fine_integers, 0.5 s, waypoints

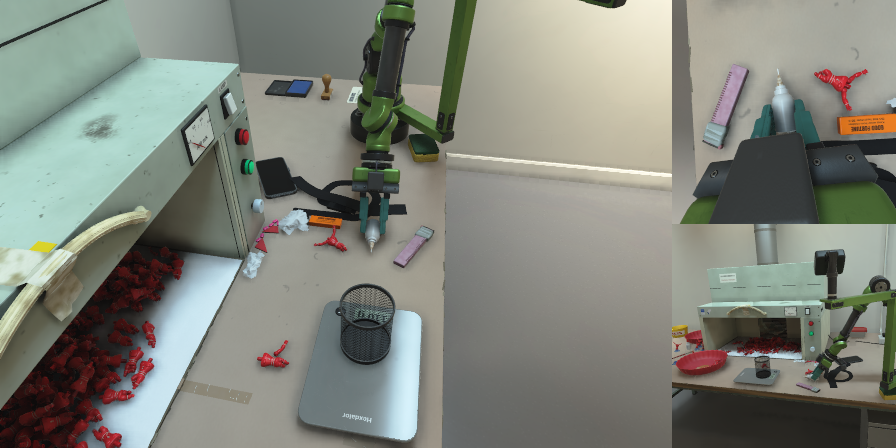R 291 350 25, 37 44 -82, 77 -64 0, 29. Camera 714 863 615, -41 -63 -66, -83 55 -1
29097,35036,2523,-25142,-11711,-7912,2915

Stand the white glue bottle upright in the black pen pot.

29087,35121,2399,-25240,-11754,-7757,4515
